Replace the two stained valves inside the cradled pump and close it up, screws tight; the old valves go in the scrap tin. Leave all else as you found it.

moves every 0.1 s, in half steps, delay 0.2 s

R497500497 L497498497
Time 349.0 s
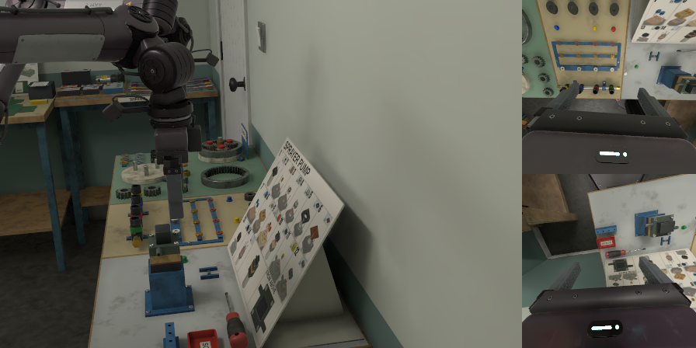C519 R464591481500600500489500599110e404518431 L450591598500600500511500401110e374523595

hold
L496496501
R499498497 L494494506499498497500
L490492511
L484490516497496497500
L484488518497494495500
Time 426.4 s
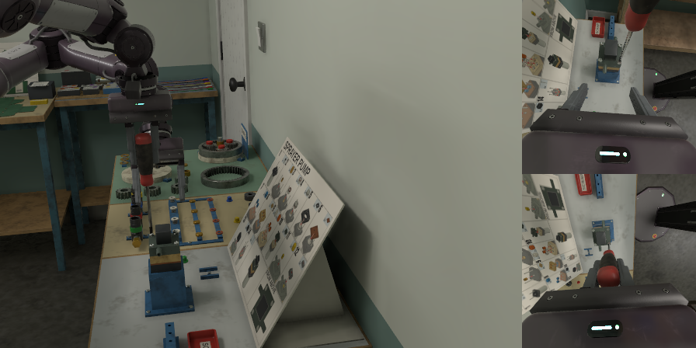C519 R443588526499600499402499482029e413506456 L445616545509582443401499483078e373544622

R497498497500616500500e505506504
R497498497500606500500e505506504
R499500497500566500500
hold
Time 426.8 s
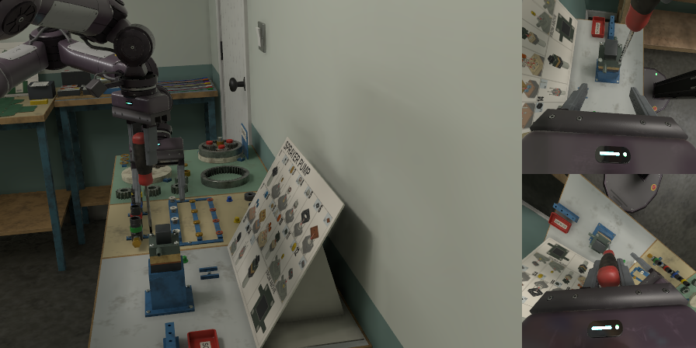C519 R443588526499600500430499572029e413507456 L445616545509582443401499483078e373545622

R497498497500504500500
hold
hold
R497506497
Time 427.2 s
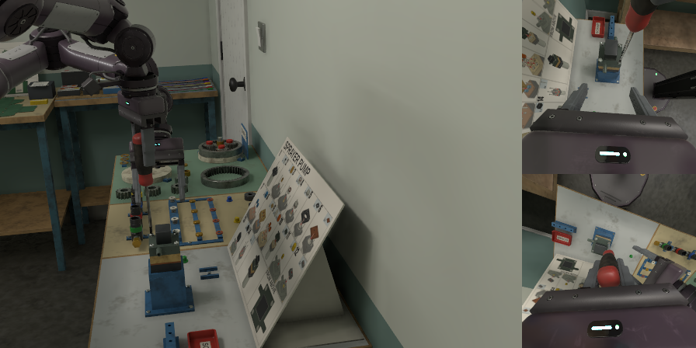C519 R443588526499600500445500584029e413508456 L445616545509582443401499483078e373545622

R497512497500492500500
R499510497500452500500e491492508
R499506497500408500500e480482510
R497506497500388500500
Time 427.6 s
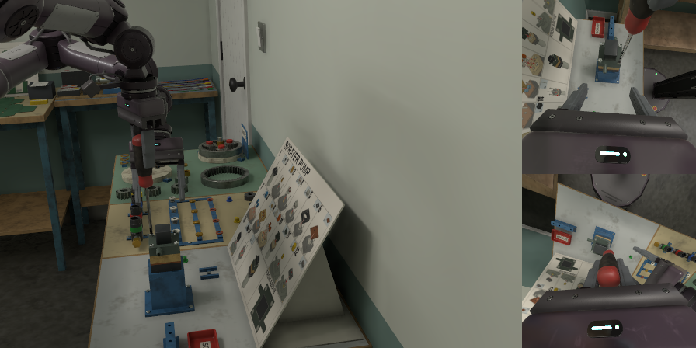C519 R443589526499600500440499580029e414508456 L445616545509582443401499483078e373545622

R497506497500384500500e473480512
R499506497500382500500
R497506497500382500500
R497506497500384500500e470482514
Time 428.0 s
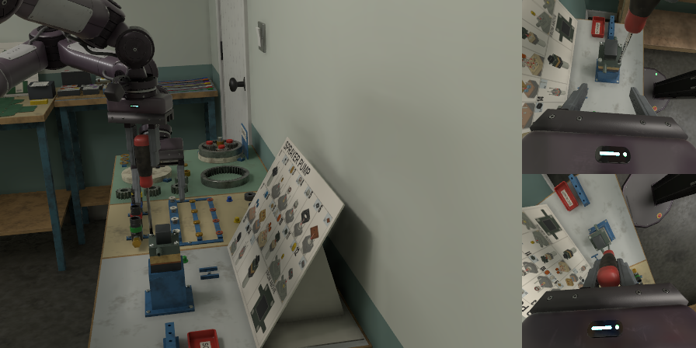C519 R443589526499600500400499510029e408503457 L445616545509582443401499483078e373545622

R497506497500384500500
R499506496500384500500
R499506496500382500500e486494510
R497506495500384500500e501502504
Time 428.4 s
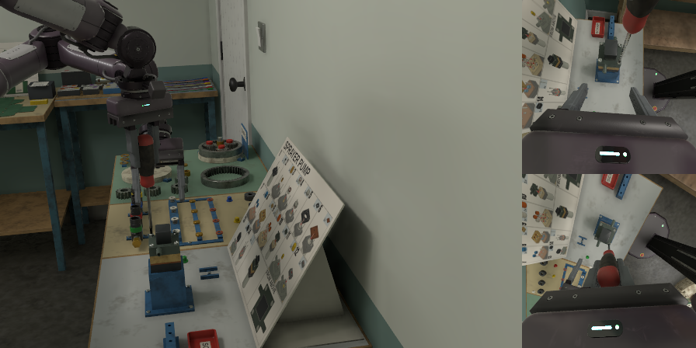C519 R443589526500600499428499430029e402498459 L445616545509582443401499483078e373545622

R497506495500384500500e503504503
R499506496500382500500e503502505
R499506496500382500500e503504505
R499506497501384498500e503504505
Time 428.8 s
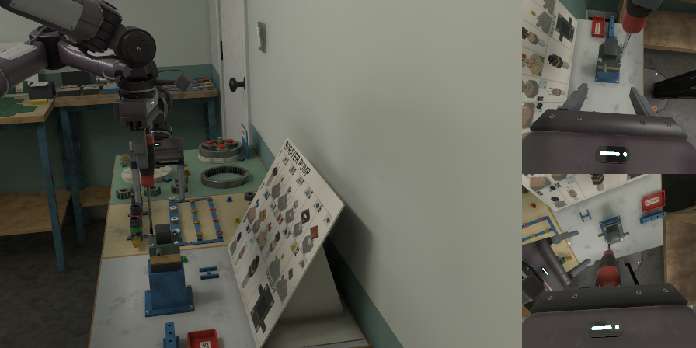C519 R443589526500600500496500400029e400497459 L445616545509582443401499483078e373545622

R499506497501384498500e503504505
R499506497500384500500e505504504
R499506496500384500500e506504502
R499506496500384500500e504502501
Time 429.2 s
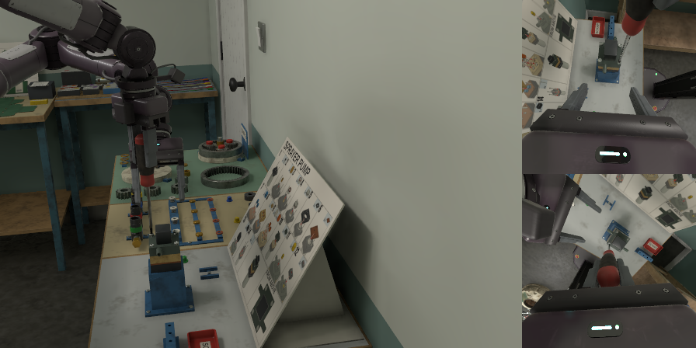C519 R443589526500600500581500442029e399497459 L445616545509582443401499483078e373545622

R499506496501382498500e503502503
R499506497501382498500e503504505
R499506497500392500500e505506504
R499500497500432500500
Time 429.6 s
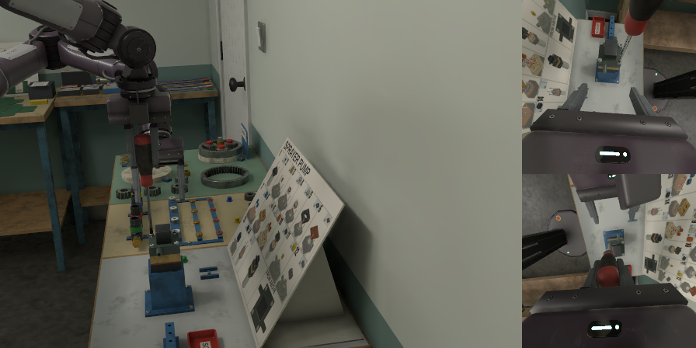C519 R443589526500600500597500525029e399497459 L445616545509582443401499483078e373544622

R499492497500482500500
R499492497500544500500
R499494497501592498500
R497498497501610498500
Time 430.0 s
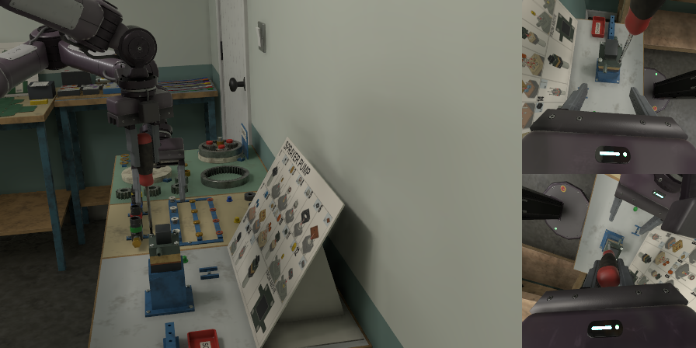C519 R443588526499600500583500556029e399497459 L445616545509582443401499483078e373545622

R497498497500614500500
R499498497500614500500
R499498497500614500500
R497498497498614499500
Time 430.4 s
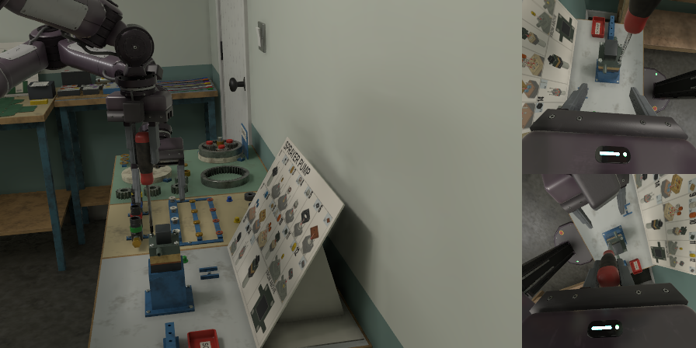C519 R443588526500600500599500487029e405500457 L445616545509582443401499483078e373545622

R497498497498614499500e522520505
R497500497500614500500
R499498497501614498500e513514504
R497500497500614500500e499504508
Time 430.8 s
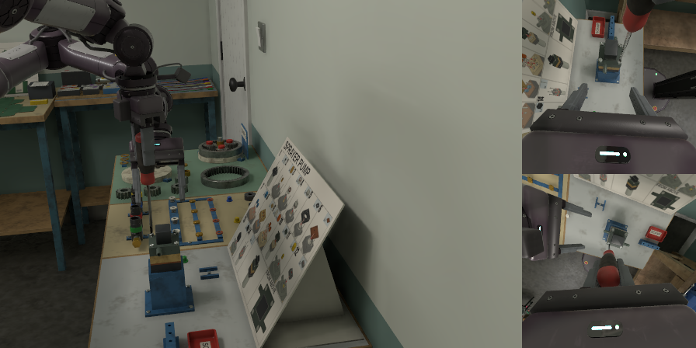C519 R443588526500600499545499410029e411505456 L445616545509582443401499483078e373545622

R497498497500614500500e499502508
R497498497498616499500e501504509
R497498497498616499500e499502508
R497500497500614500500e500502506
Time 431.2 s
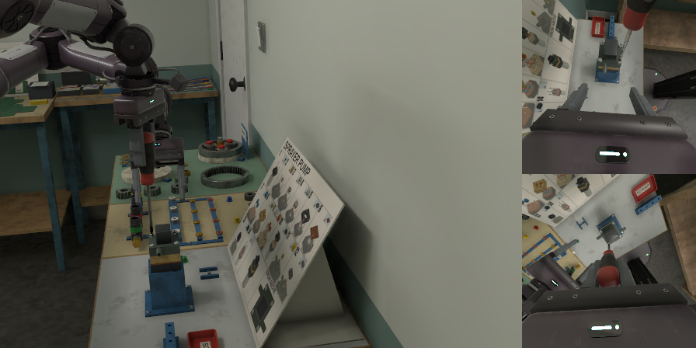C519 R443588526500600499471499404029e412507456 L445616545509582443401499483078e373545622

R499498497500614500500e499500504
R497498497500616500500e503504505
R497498497500614500500e503504503
R497500497500614500500e501502504
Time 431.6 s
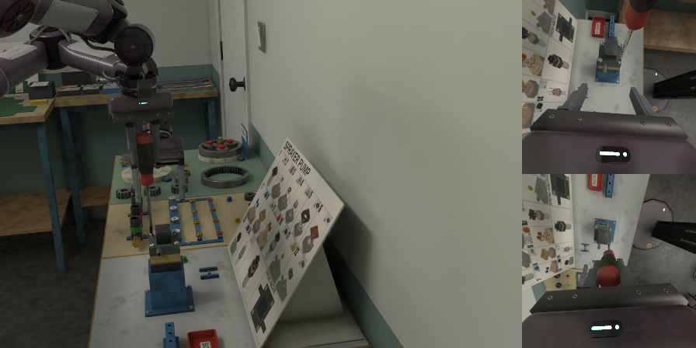C519 R443588526499600499404499471029e412506456 L445616545509582443401499483078e373545622

R497500497500616500500e501502504
R497498497500616500500e507508504
R499498497500608500500
R499506497500566500500
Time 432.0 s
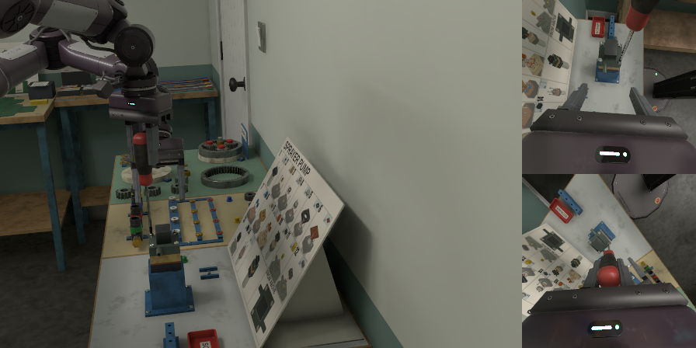C519 R443588526499600500417499555029e413507456 L445616545509582443401499483078e373545622

R499512497500514500500
R496508499500456500500
R496506499500408500500
R497506497500386500500
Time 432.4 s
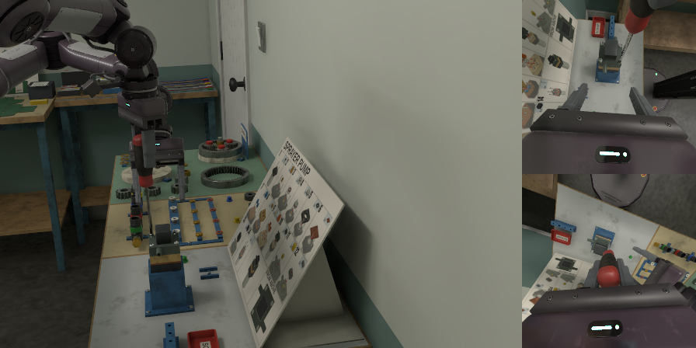C519 R443589526499600500440499580029e415509455 L445616545509582443401499483078e373545622

R497506497500382500500
R497506497500382500500e474478510
R497506497500382500500
R497506497500382500500
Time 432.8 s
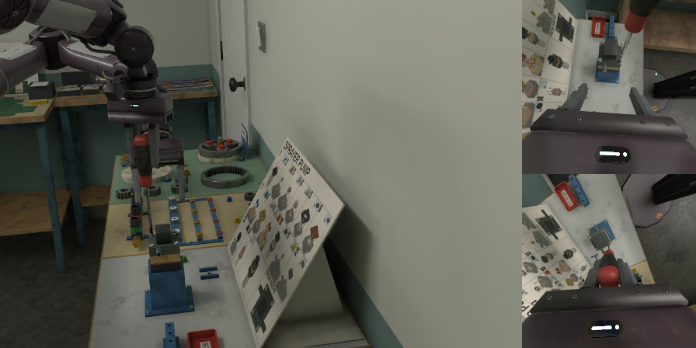C519 R443589526499600499401499510029e411506457 L445616545509582443401499483078e373545622

R499506497500382500500e471480512
R499506496500382500500
R497506495500382500500
R497506495500382500500
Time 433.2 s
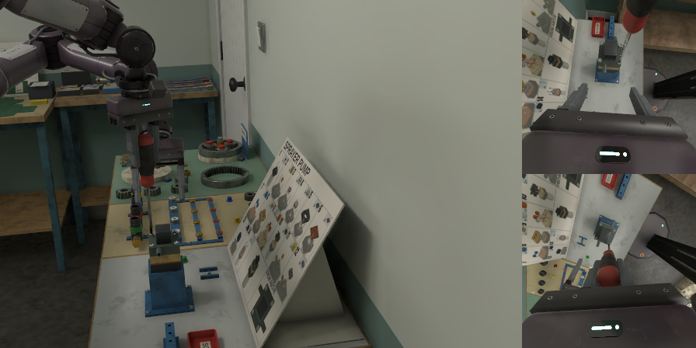C519 R443589526499600499428499431029e405500458 L445616545509582443401499483078e373545622

R497506495500382500500e489496509
R497506495500382500500e498502506
R499506496500382500500e500502506
R499506497500382500500e503504505
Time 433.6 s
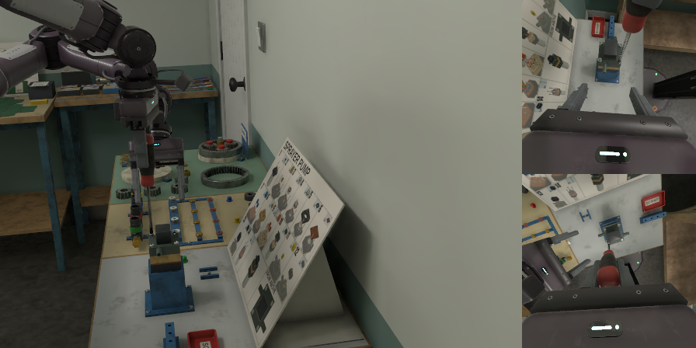C519 R443589526500600500507500400029e400497459 L445616545509582443401499483078e373545622

R497506497501382498500e503504503
R497506497501382498500e501502503
R499506496500382500500e503502505
R499506496500382500500e505504504
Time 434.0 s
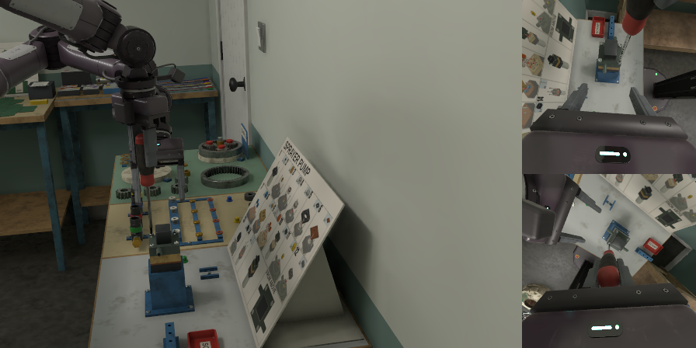C519 R443589526500600500581500442029e399497459 L445616545509582443401499483078e373545622

R499506496502382501500e505504504
R499506497502382501500e503502505
R499506497501390498500e505504504
R497506497501430498500
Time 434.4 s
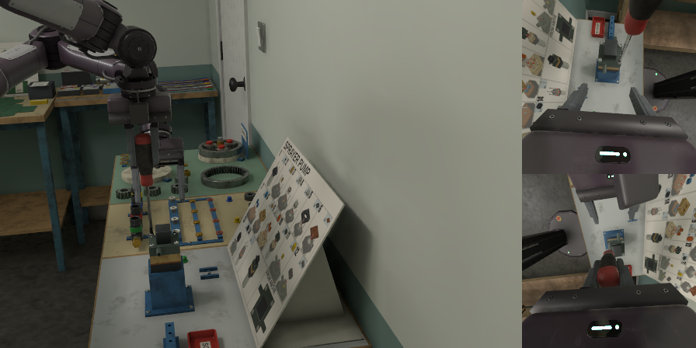C519 R443589526499600500597501524029e399497459 L445616545509582443401499483078e373545622

hold
R499506497500494500500
hold
hold
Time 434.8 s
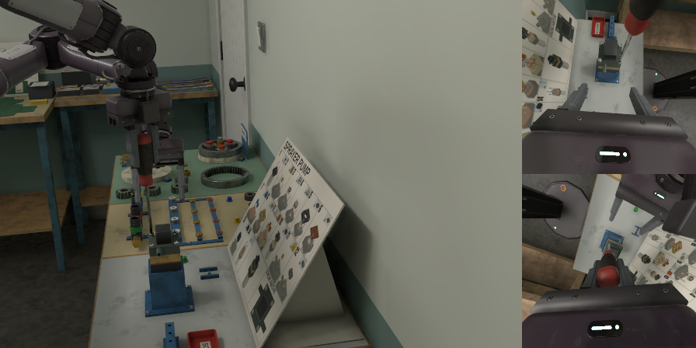C519 R443589526500600500579500561029e399497459 L445616545509582443401499483078e373545622

R499500497
R499494496501506498500
R499492497501546498500
R499492497501592498500
R497496497500610500500
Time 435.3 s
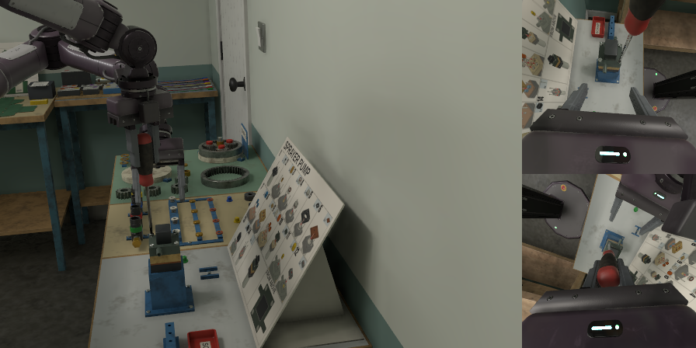C519 R443589526499600500580501560029e399497459 L445616545509582443401499483078e373545622

R497498497500614500500
R497500497500614500500
R497500497500614500500
R497498497498614499500
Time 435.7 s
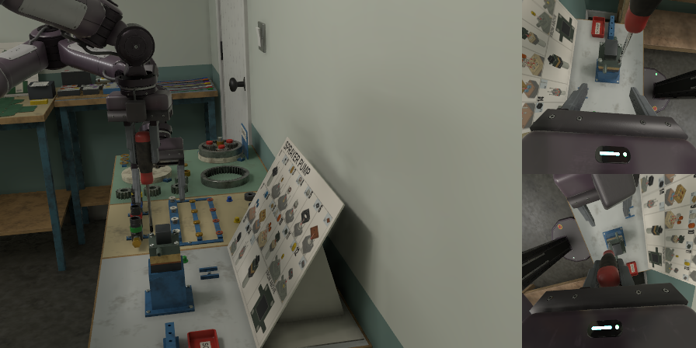C519 R443588526500600500599500487029e405500457 L445616545509582443401499483078e373545622

R499498497498616499500
R497500497500616500500e520520504
R497500497501614498500e511512504
R497498497498614499500e504506508
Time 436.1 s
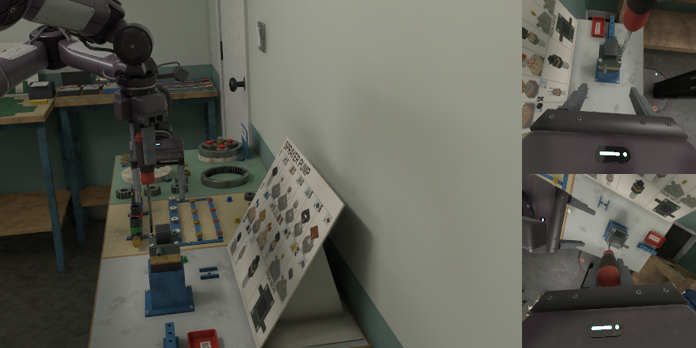C519 R443588526500600499554500416029e411505456 L445616545509582443401499483078e373545622

R499498497500614500500e497500510
R496498499500614500500e498500508
R497498497498614499500e500502506
R497498497500616500500e502504507
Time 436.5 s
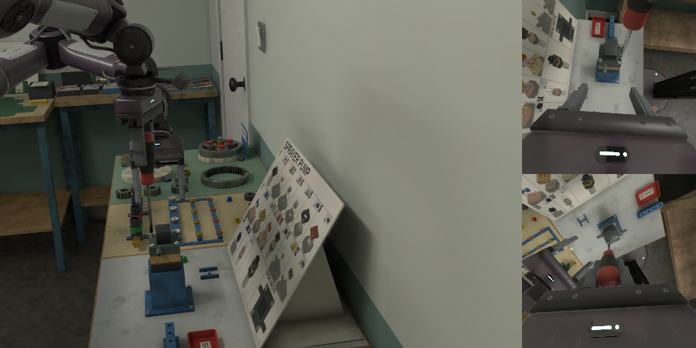C519 R443588526500600499470499405029e412506456 L445616545509582443401499483078e373545622

R497500497500616500500e501504504
R499500497500614500500e498502506
R499498497500614500500e503502505
R497498497500616500500e503504503
